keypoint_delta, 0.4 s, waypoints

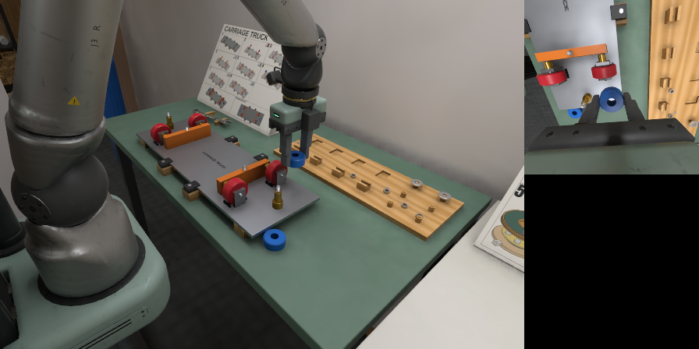R 73 338 587, 0 100 0, 79 0 61, 43. Base. Camera 423, 1 55 84, 100 -1 0

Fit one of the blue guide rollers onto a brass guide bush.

R467498442503499505492500491
